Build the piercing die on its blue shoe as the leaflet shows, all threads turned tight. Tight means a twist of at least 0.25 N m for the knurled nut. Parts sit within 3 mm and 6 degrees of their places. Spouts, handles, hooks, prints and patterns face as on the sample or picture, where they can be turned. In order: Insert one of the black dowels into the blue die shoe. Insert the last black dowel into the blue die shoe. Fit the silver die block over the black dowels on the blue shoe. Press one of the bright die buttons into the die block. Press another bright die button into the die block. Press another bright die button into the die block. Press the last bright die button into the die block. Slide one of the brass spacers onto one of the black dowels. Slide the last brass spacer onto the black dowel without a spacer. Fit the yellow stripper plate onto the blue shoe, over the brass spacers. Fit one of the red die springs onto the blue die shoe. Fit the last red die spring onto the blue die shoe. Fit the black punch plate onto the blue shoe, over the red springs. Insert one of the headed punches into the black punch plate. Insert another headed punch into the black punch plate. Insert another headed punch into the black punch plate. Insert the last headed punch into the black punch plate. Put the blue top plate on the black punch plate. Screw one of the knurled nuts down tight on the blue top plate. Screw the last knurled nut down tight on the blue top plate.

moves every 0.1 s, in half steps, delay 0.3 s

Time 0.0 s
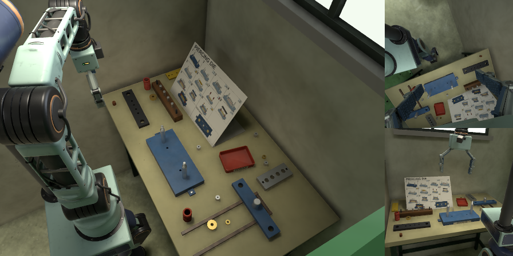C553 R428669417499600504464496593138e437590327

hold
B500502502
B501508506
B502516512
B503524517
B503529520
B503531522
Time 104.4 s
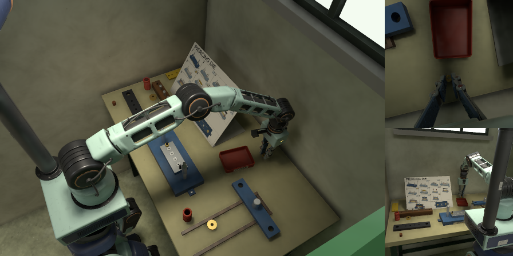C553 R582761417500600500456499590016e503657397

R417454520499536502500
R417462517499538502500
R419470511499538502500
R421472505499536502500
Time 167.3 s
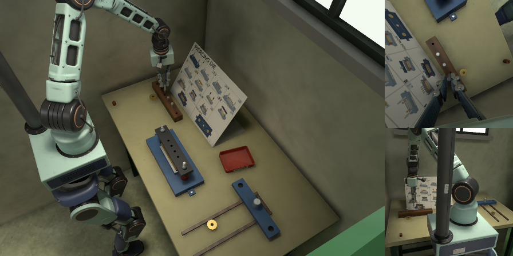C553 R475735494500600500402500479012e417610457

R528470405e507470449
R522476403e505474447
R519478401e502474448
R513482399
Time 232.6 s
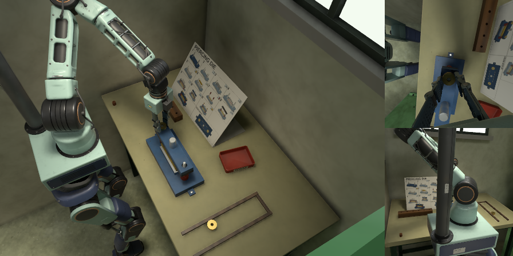C553 R475733432500600500570500571034e407621470

R498500499500606500500e498548530
R498500499500608500500
R498500499500608500500e502548526
R498500499500606500500
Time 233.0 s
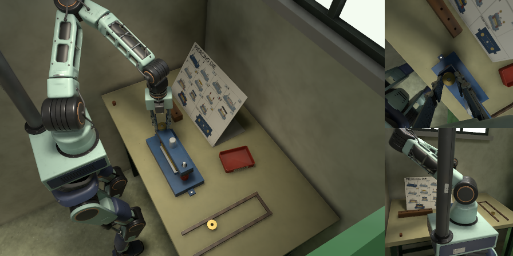C553 R475733432501600500599499489034e406634479

R498500499500606500500
R498500499500606500500e502542518
R498500499500606500500
R498500499500606500500e505542513
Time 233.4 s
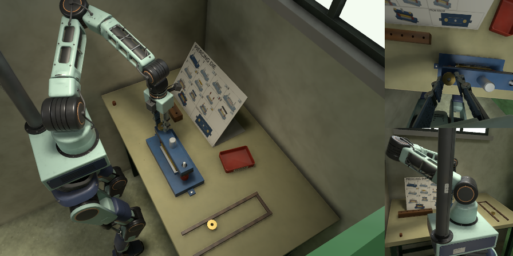C553 R475733432501600500559500420034e406643484

R498500499500606500500
R498500499500582500500
R498500499500538500500
R500500500500510500500
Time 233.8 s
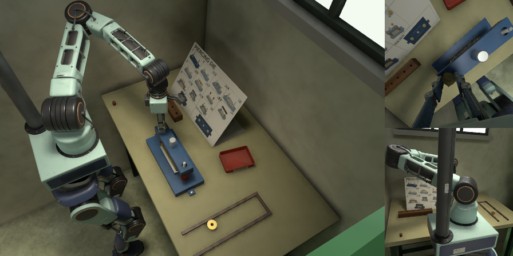C553 R475733432501600500483500401034e407653487

hold
hold
R498500499500498500513
hold
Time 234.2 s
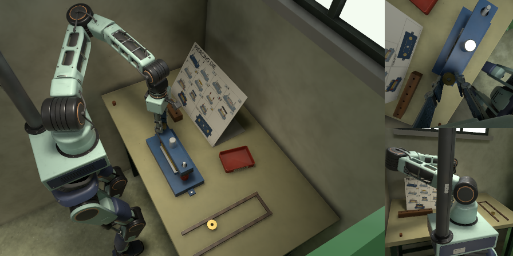C553 R475733432501600500466500406034e407654488

hold
hold
R502500501
hold
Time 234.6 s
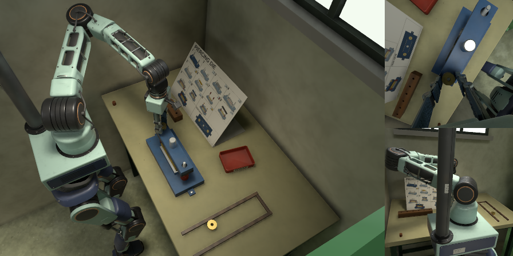C553 R475733432501600500467500406047e407654488

R500500500500478500500
R500500500500436500500e499482494
R500500500500406500500
R500500500500396500500e496466488
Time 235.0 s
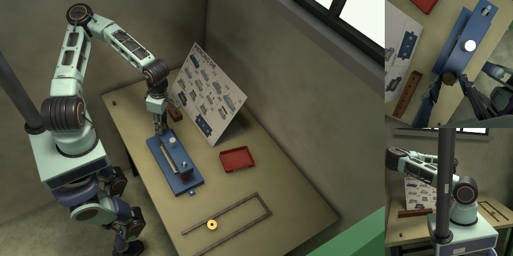C553 R475733432501600500473500404047e407653487

R500500500500396500500
R500500500500396500500e499462484
R500498500500394500500
R500498500500396500500e497460480
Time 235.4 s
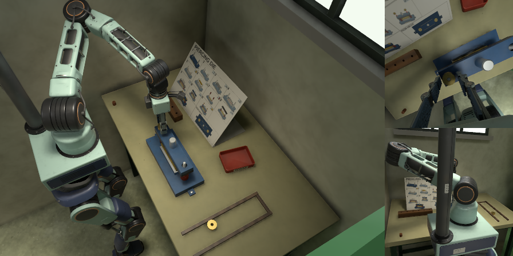C553 R475733432500600500546500411047e407645485

R500500500500396500500
R500500500500394500500e499458477
R500500500500394500500
R500500500500396500500e501458474
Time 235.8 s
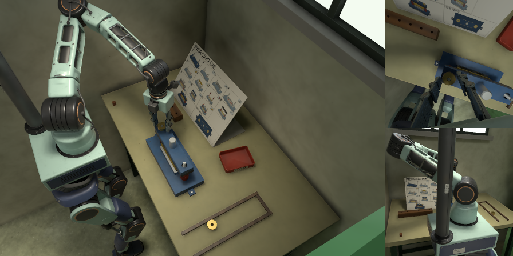C553 R475733432500600500596500472047e406636480

R501500498500396500500
R500500500500394500500
R500498500500394500500e502454462
R500498500500394500500
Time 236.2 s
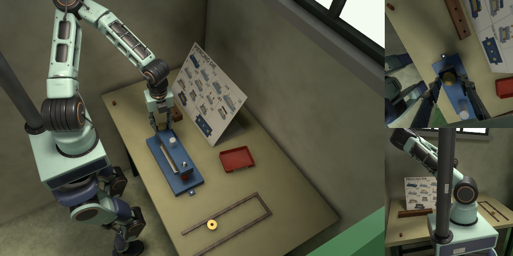C553 R475733432500600500587500549047e407626474

R500500500500394500500e506456457
R500500500500398500500
R500500500500396500500e509456453
R500500500500396500500
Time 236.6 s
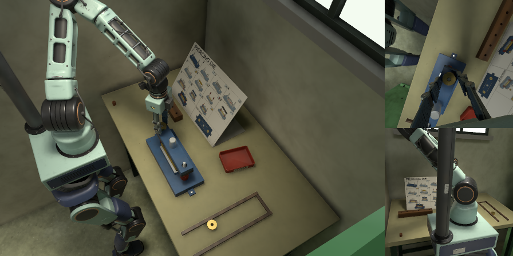C553 R475733432500600500524500597047e408616465

R500500500500396500500e512460448
R500500500500394500500
R498500499500396500500e514466446
R500500500500394500500
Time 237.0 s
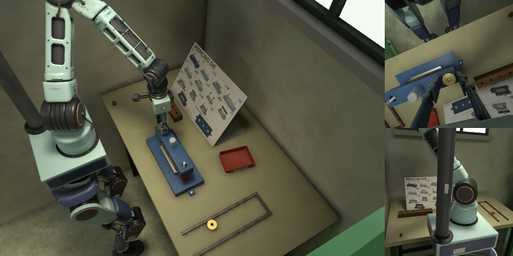C553 R475733432500600500447500585047e411606453

R500500500500396500500e514476449
R500500500500398500500
R500498500500420500500
R500498500500462500500
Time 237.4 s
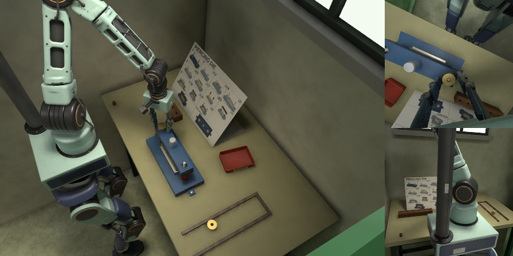C553 R474734432500600500402500520047e415600441

R500500500500492500500
hold
R500500500500502500460
R500500500500502500460
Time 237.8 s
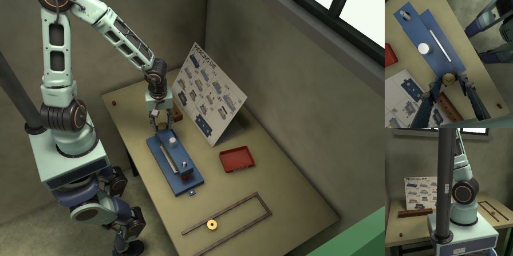C553 R474733432500600500401500483047e416598436

R500500500500500500460
R500500500500500500464
hold
hold
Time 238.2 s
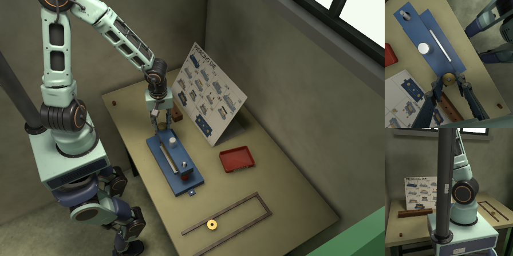C553 R474733432500600500401500484036e416598436

R500500500500524500500e496506517
R500500500500568500500
R500500500500596500500e487520547
R500500500500604500500
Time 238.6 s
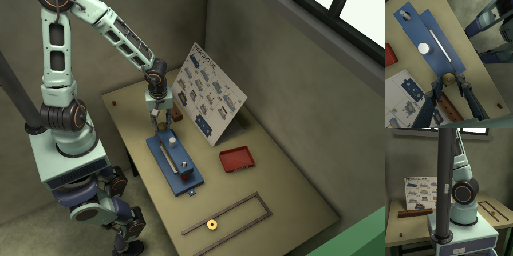C553 R474733432500600500400500492036e416598437

R500500500500606500500e484530557
R500500500500608500500
R500500500500606500500e486540561
R500500500500604500500
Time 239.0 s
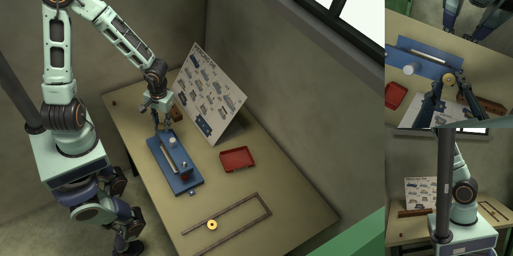C553 R474733432500600500422500563036e412603448

R500500500500608500500e489546558
R500500500500606500500
R500500500500606500500e491548550
R501500498500608500500
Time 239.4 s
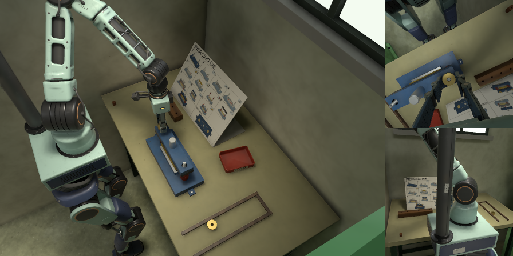C553 R474733432500600500492500600036e409612461

R501500498500606500500e494550543
R501500498500604500500
R501500498500604500500e496548537
R501500498500608500500
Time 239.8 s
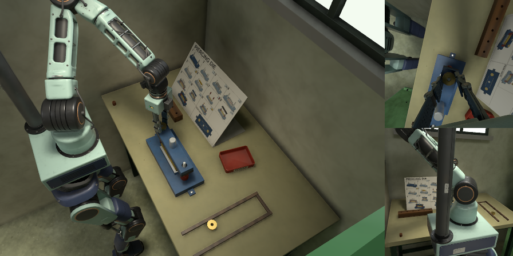C553 R475733432500600500567500574036e407623471

R500500497500606500500
R500500497500606500500e499548529
R498500499500608500500
R498500499500606500500
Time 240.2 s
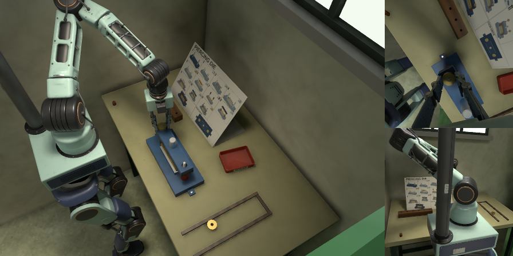C553 R475733432500600500600500503036e406633478

R498500499500608500500e502544521
R498500499500608500500
R498500499500606500500
R498500499500604500500e505542513
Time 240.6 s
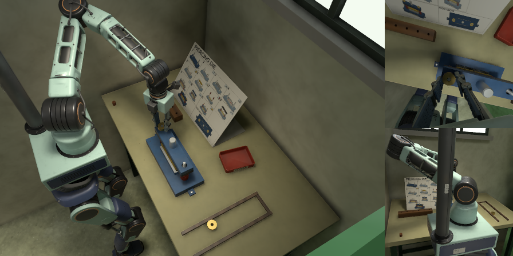C553 R475733432501600500571500429036e406643484

R498500499500604500500
R498500499500606500500
R498500499500582500500e504530508
R498500499500540500500
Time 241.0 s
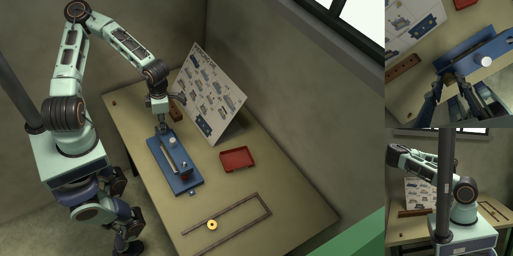C553 R475733432501600500498500400036e407651487

hold
hold
R498500499500500500511
hold
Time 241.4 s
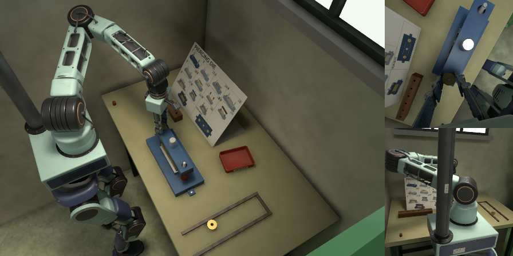C553 R475733432501600500461500408036e407656488

hold
hold
R502500501500492500500
R500500500500458500500
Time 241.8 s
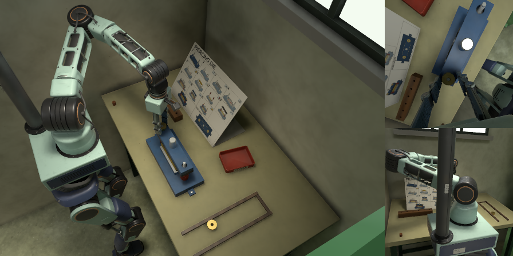C553 R475733432501600500461500408047e407655488

R500500500500420500500e499472492
R500500500500404500500
R500500500500402500500e498468489
R500500500500400500500
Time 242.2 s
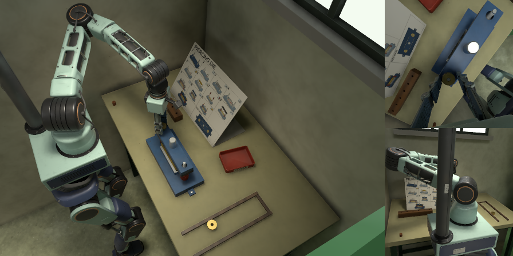C553 R475733432501600500492500400047e407652487

R500500500500400500500
R500500500500400500500e496464485
R500500500500400500500
R500500500500398500500e498462482
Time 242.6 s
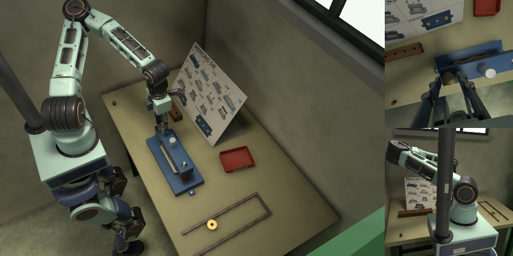C553 R475734432501600500563500422047e407643484

R502498501500398500500
R500500500498400499500e498462479
R500500500500400500500
R500500500500400500500e501458471
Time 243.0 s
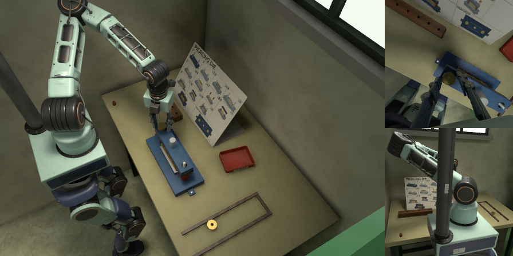C553 R475734432500600500599500489047e407635480

R500500500500400500500
R498498499500398500500e501458467
R500498500500400500500
R500500500500402500500e507456463
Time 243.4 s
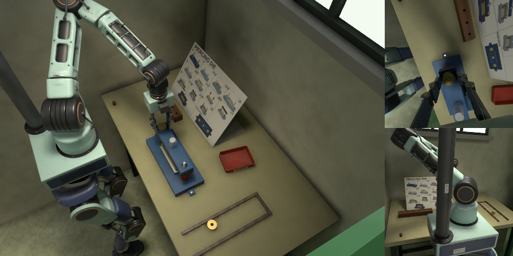C553 R475734432500600500585500553047e407628475

R500500500500398500500
R500500500500398500500e509456455
R500500500500400500500
R500500500500398500500e510460451
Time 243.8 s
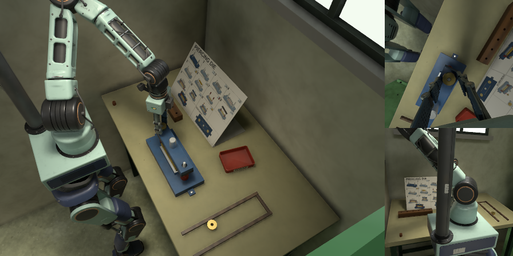C553 R474734432500600500514500599047e409615464

R500500500500400500500
R500500500500400500500e511466449
R500500500500400500500
R500500500500400500500
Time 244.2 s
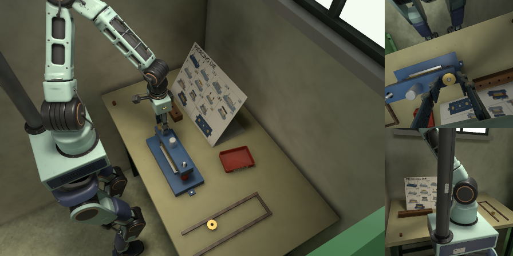C553 R474734432500600500441500581047e411607453

R500498500500402500500e513476453
R500498500500400500500
R500500500500406500500
R501500498500444500500
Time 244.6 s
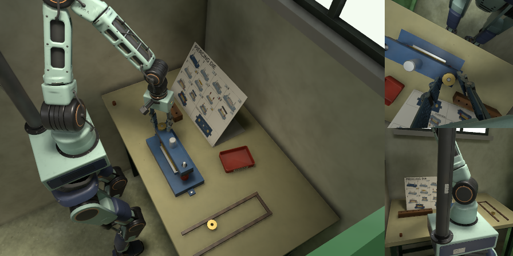C553 R474734432500600500402500517047e415600442

R500500500500480500500
Re497502505
R500500500500502500460
R500500500500502500460
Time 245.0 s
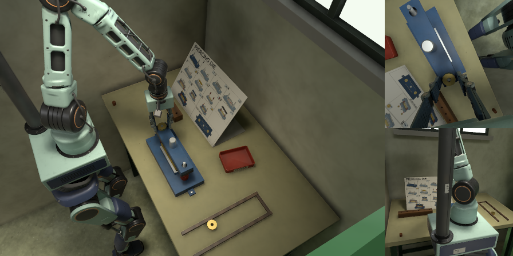C553 R474734432499600500404499472047e417598435

R500500500500500500460
R500500500500500500464
hold
hold
